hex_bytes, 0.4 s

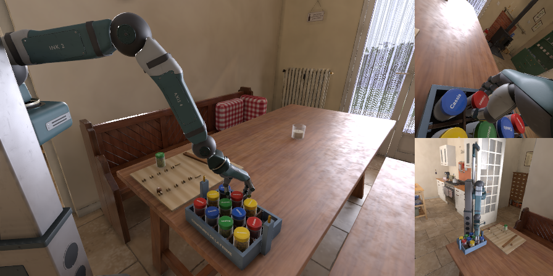R 95 483 615, 0 100 0, 100 0 8, 39, tips 15 19 125, 24 74 126, 6 74 125. Base. Camera 1303, -1 39 92, 100 2 0

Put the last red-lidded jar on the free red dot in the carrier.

7FE7FC8058008008007247F774180E80488D807800894809800800800
